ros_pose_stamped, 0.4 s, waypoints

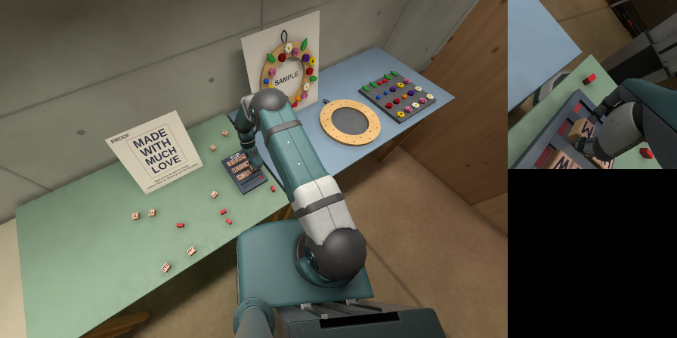R 503 129 62, 5 15 -99, -88 -45 -12, 13, tips 15 27 124, 15 64 125, 7 45 63. Base. Camera 5 167 945, 48 -4 -87, -8 -100 0
pose: {position: {x: 0.5032, y: 0.1286, z: 0.0618}, orientation: {x: -0.853, y: 0.516, z: 0.017, w: 0.080}}
gripper: {position: 0.0131}
thumb: {thumb_x: 0.0149, thumb_y: 0.0267, thumb_z: 0.1245}
index: {index_x: 0.0153, index_y: 0.0643, index_z: 0.1250}
middle: {middle_x: 0.0067, middle_y: 0.0453, middle_z: 0.0629}
base: {forward: 0.0000, left: 0.0000, turn_left: 0.000}

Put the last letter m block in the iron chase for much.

pose: {position: {x: 0.5026, y: 0.1310, z: 0.0473}, orientation: {x: -0.851, y: 0.518, z: 0.009, w: 0.082}}
gripper: {position: 0.0000}
thumb: {thumb_x: 0.0163, thumb_y: 0.0406, thumb_z: 0.1209}
index: {index_x: 0.0171, index_y: 0.0521, index_z: 0.1214}
middle: {middle_x: 0.0067, middle_y: 0.0454, middle_z: 0.0630}
